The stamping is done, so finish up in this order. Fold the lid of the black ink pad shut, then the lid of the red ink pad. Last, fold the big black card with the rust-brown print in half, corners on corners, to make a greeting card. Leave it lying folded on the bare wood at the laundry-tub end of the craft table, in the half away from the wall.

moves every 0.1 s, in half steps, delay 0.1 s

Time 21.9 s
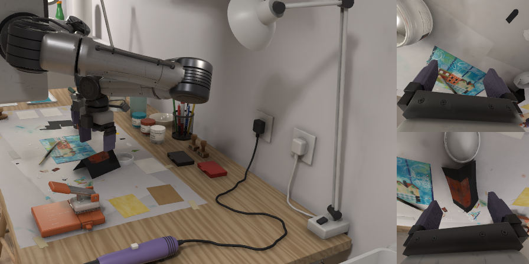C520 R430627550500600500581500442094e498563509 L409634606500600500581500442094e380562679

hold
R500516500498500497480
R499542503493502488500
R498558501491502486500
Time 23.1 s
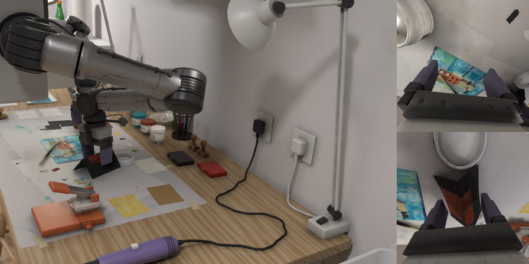C520 R430640550507600495581491441065e495571514 L408634606500600500581500442094e380562679

R500500500500500500460
R500500500500500500460
R500500500500500500462
hold
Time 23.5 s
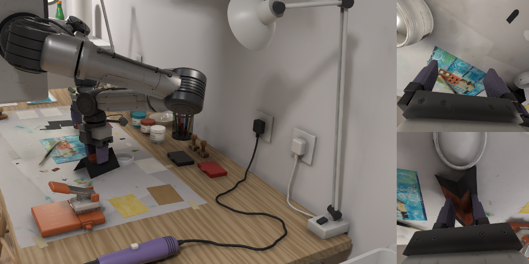C520 R430640550507600495581491441033e495571514 L408634606500600500581500442094e380562679

hold
hold
hold
hold
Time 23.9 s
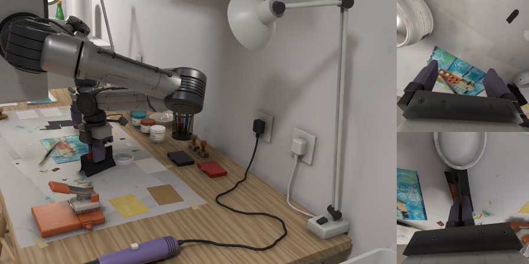C520 R430640550507600495581491441002e495571514 L409634606500600500581500442094e380562679

hold
R505492497
R511474491
R518460487
